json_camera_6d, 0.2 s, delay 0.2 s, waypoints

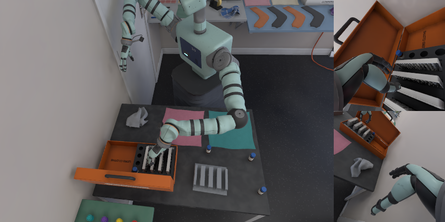R -228 -275 1138, 8 59 80, -42 75 -51, 81, tips 13 -10 103, 18 89 104, 3 90 105. L -56 230 929, 3 61 79, 75 -54 38, 35, tips 13 -15 105, 18 -63 105, 3 -63 105. Base. Camera 1010, -8 -59 -80
{"right": {"position": [-0.228, -0.275, 1.138], "rotation": [0.906, 0.295, -0.305, -0.416, 0.753, -0.510], "gripper": 0.081, "thumb": [0.013, -0.010, 0.103], "index": [0.018, 0.089, 0.104], "middle": [0.003, 0.090, 0.105]}, "left": {"position": [-0.056, 0.230, 0.929], "rotation": [-0.664, -0.579, 0.474, 0.747, -0.542, 0.385], "gripper": 0.035, "thumb": [0.013, -0.015, 0.105], "index": [0.018, -0.063, 0.105], "middle": [0.003, -0.063, 0.105]}, "base": [0.000, 0.000, 0.000]}

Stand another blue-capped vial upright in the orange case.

{"right": {"position": [-0.229, -0.275, 1.139], "rotation": [0.906, 0.294, -0.305, -0.417, 0.753, -0.510], "gripper": 0.081, "thumb": [0.013, -0.010, 0.103], "index": [0.018, 0.089, 0.104], "middle": [0.003, 0.090, 0.105]}, "left": {"position": [0.075, 0.192, 0.942], "rotation": [-0.702, -0.548, 0.454, 0.710, -0.579, 0.400], "gripper": 0.036, "thumb": [0.013, -0.015, 0.105], "index": [0.018, -0.063, 0.105], "middle": [0.003, -0.063, 0.105]}, "base": [0.000, 0.000, 0.001]}
